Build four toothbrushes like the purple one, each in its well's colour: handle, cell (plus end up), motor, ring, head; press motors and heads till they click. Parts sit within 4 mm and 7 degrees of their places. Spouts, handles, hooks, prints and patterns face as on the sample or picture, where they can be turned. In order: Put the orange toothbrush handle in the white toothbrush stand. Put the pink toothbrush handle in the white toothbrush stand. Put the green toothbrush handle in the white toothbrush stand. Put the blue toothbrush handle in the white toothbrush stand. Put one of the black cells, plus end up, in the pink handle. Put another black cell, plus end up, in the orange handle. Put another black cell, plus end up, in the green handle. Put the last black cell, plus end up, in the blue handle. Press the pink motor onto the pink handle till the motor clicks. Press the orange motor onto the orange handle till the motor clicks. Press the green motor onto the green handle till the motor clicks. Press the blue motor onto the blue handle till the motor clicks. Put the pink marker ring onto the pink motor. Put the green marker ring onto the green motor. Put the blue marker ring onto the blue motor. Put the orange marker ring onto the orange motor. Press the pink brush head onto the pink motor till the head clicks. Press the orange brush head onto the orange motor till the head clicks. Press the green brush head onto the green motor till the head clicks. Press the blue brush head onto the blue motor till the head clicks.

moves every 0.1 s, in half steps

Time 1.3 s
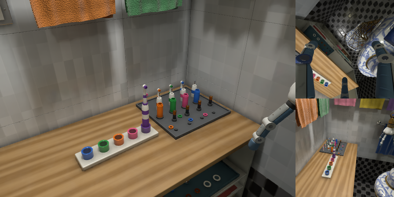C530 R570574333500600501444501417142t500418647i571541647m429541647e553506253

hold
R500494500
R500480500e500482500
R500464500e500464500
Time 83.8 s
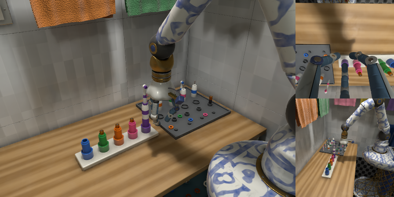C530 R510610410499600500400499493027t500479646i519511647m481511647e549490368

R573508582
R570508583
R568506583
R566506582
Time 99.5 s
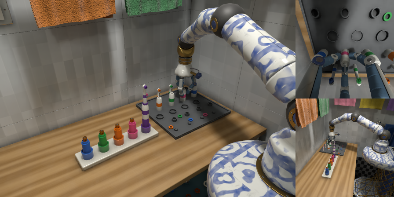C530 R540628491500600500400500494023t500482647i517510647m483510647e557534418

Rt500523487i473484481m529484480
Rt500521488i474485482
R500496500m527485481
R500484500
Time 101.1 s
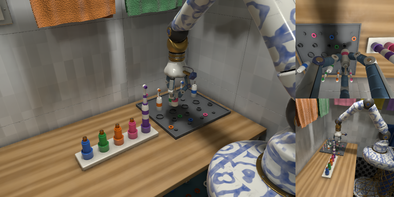C530 R523608444500600501400500493019t500484645i516509646m484509646e552497385

R463482398
R461482400
R458482401
R449482405
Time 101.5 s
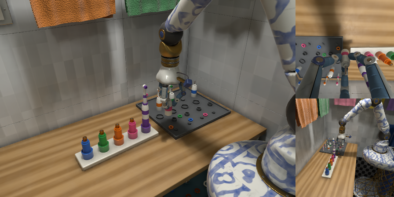C530 R515604422500600501400500493019t500484645i516509646m484509646e553490372

R443482412
R432484432
R425486455498498500500
R419488492
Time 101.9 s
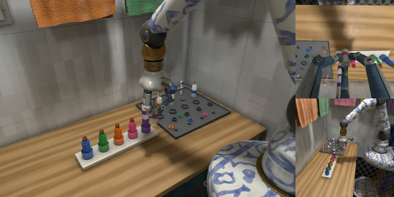C530 R501601406500600500400500492019t500484645i516509646m484509646e550489365

R417488527
R425496552
R440504561
R461514548
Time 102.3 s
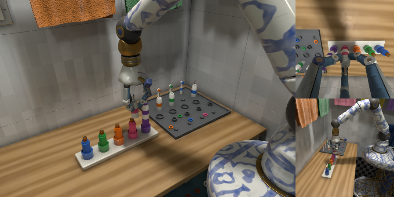C530 R485600415501600499400501492019t500484645i516509646m484509646e539497372

R481522528
R495514513
R499504506
R501500502502500500500
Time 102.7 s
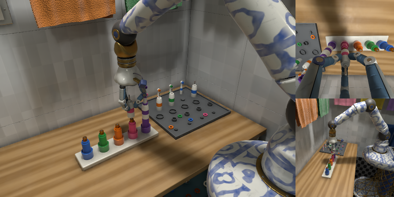C530 R482603419500600499400500492019t500484645i516509646m484509646e537500375

hold
R500500500t500529481i463479467m538478466
R502508500t500531479i461478464m539477463
R504516499500500502500t500532478i460478463m540477462
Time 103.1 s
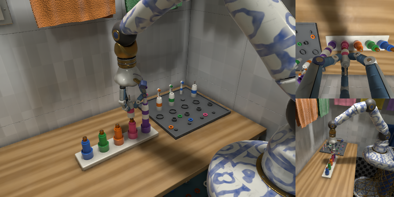C530 R482604419500600500400500492019t500484645i516509646m484509646e536500375

R504522499
R504522501
R502518500
R500512500
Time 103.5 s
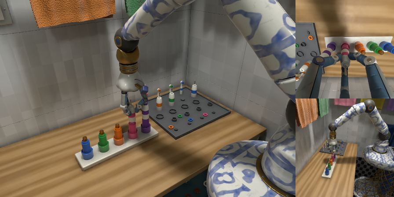C530 R483608419500600500400500492019t500484645i516509646m484509646e536502376

R500512500
R500512500
R500514500
R502518500
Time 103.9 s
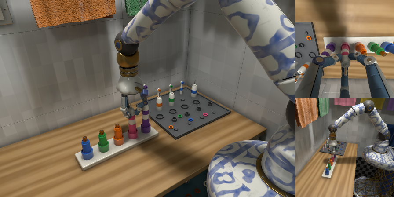C530 R483611419499600500400499492019t500484645i516509646m484509646e535503376

R502524500
R500528500500500500500
R500530498
hold
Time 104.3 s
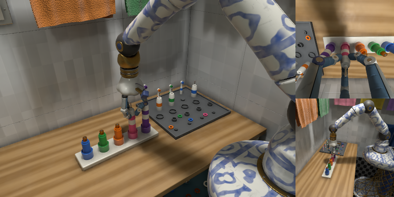C530 R483611419498600500400498492018t500485645i516509645m484509645e535503377

hold
hold
R500520500
R500512500
R500504500
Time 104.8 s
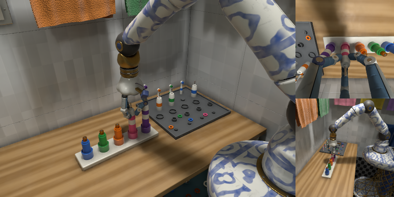C530 R483611419499600500400499492018t500485645i516509645m484509646e535503377

R500498498t500525485i468482476m533481475
Rt500509496i488493494m513493494
Rt500499500i499500500m501500500
Ri500501500m499500500
Rt500499499i501501499m499501499
Rt500499499i501501499m499501499
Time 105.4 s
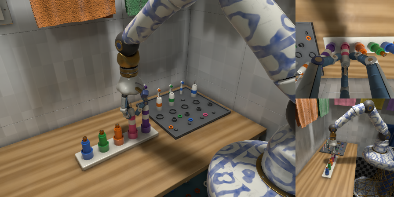C530 R483611419499600500400499492024t500482645i518511646m482510646e535502376

Rt500498499
hold
R500496500t500497500i502501500m497502500
R500482500t500494502i505503501m495503501
R500466500t500494502
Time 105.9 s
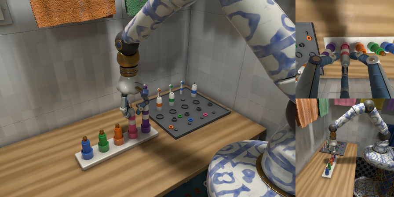C530 R483609419499600500400499492030t500478645i520512646m479512646e536502376

R500442500t500495502
R500420502m498501500e518476478
R496416507t500498500i501501500
R489424520
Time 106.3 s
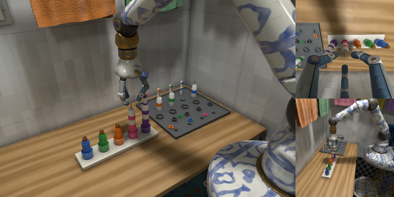C530 R483596419499600500400499492038t500473647i523514646m476514647e539497372

R483448545
R481476567
R498502584
R523520590
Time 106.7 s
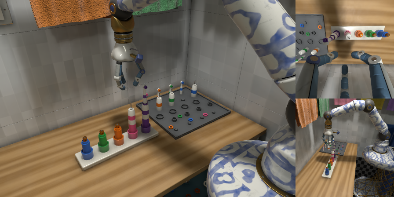C530 R480587433500600500400499492040t500472646i524514646m476514646e537502379

R549530584502502500500
R566536574
R576536566
R581536565500502500500
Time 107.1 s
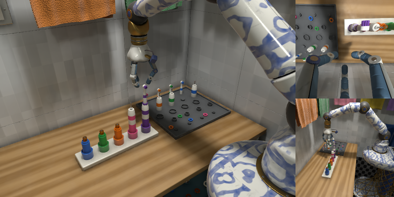C530 R493594450499600500400499493040t500472646i524514646m476514646e540506389

R576538568
R567544570
R550550566
R533554558502500499500
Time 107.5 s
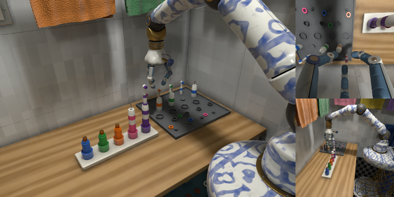C530 R506603463499600500400499494040t500472646i524514646m476514646e545513399

R517548539
R507538520
R501520506
hold
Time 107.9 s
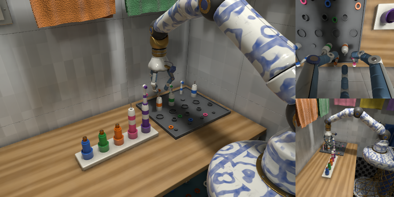C530 R509612471500600500400500494040t500472646i524514646m476514646e544519404

hold
hold
hold
R502512500
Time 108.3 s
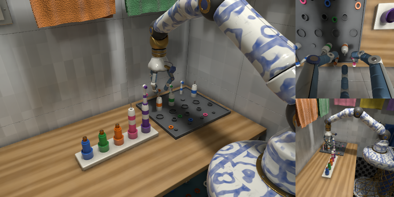C530 R509613470500600501400500494040t500472646i524514646m476514646e544519403

R502526500
R500536500498500500500
R500540500
R500542500
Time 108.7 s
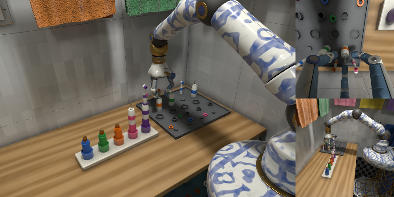C530 R509621471500600500400500494040t500472646i524514646m476514646e543523405

R500542498
R500536500
R502530500
R502516500
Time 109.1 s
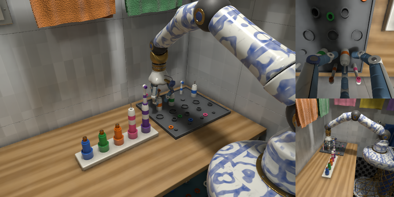C530 R510628471500600500400500494040t500472646i524514646m476514646e543527407

R500504500
hold
Rt500505500i497498500m504498500
hold
Ri497498500m504498500
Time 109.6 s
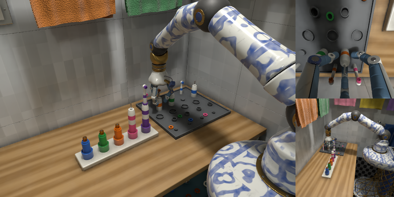C530 R509628471500600500400500494034t500476646i522513646m478513646e542527407

Rt500505500i497498500m504498500
Ri497498500m504498500
Rt500505500i497498500m504498500
Rt500505500i497498500m504497500
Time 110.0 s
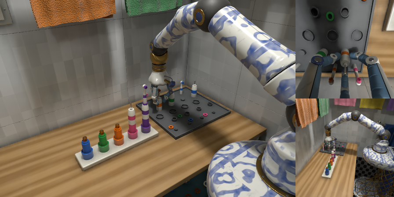C530 R510628471500600500400500494026t500480646i519511646m482511646e542527407

Rt500505500i497498500m504497500
Rt500505498i494496498m506496497
Rt500516491i480488488m521488487
Rt500526483i468481475m532481474
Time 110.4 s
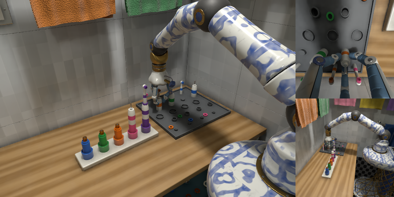C530 R510628471500600500400500494021t500483646i517510646m485509646e542527407

Rt500529481i465480471m535480470
R500492500
R500478500t500527482m534480471e496490491
R498458493
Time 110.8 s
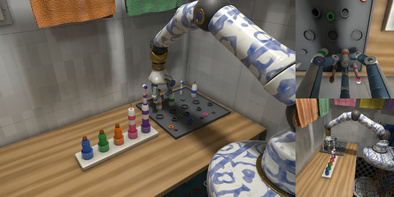C530 R510626471500600500400500494019t500485645i517510646m485510646e542526407

R494436484
R485430468
R470436445
R453448433
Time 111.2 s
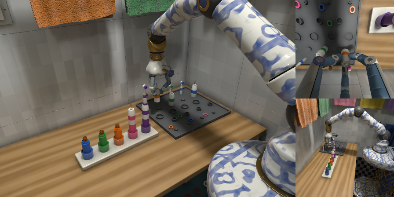C530 R506613463500600500400500494019t500485645i517510646m485510646e542516399

R439460431
R428472433
R421478437500498500500
R418480439
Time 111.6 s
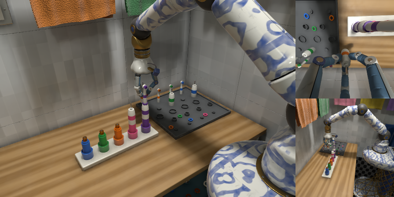C530 R491606449500600500400500493019t500485645i517510646m485510646e537511390

R418480439
R421482435
R425482430
R436482425500498500500t500526483i465481471m534479471
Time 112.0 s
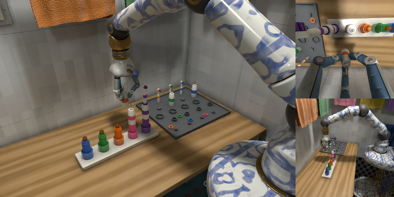C530 R474602434500600500400500493019t500485645i517510646m485510646e530511383

R453484416
R476488414
R500498418
R514508435e512470462
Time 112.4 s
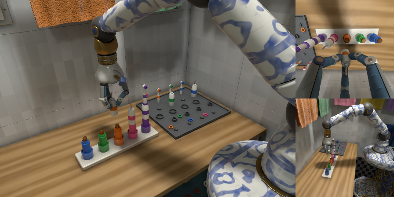C530 R468600416500600501400500492019t500485645i516510645m485509646e530505373

R516516461e506484477
R511516482e502494492
R505510495e500498500
Re500500502
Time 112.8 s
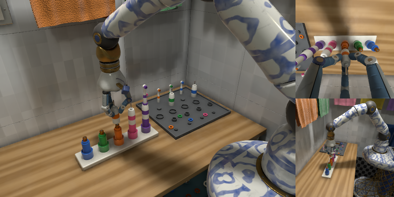C530 R470603410500600500400500492019t500485645i516510645m485509646e530503370

hold
hold
R501508502498500501500t500530480i461479466m538478465
R503516503497500503500t500531479i460478464m539477464
